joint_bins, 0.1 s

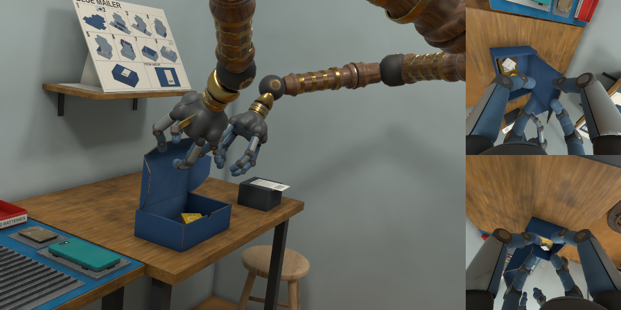R joints 46 84 -103 91 103 -49 -114, 768 -120 959, 14 53 -83, -89 44 13, 51, tips 0 -35 179, 35 0 179, -1 35 178, -35 0 179. L joints 53 108 -115 123 43 -38 -29, 736 186 1052, 62 -24 -75, 57 80 21, 51, tips 0 36 179, 35 0 179, 0 -35 179, -35 0 179. Torso joints 373. Base. Camera 54 1140 1309, 47 -85 -21, -86 -50 11

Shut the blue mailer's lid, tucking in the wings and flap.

123 125 133 113 138 120 109 67 128 128 128 128 128 128 128 128 128 128 128 128 130 134 121 122 149 147 111 67 128 128 128 128 128 128 128 128 128 128 128 128 129 128 128 128
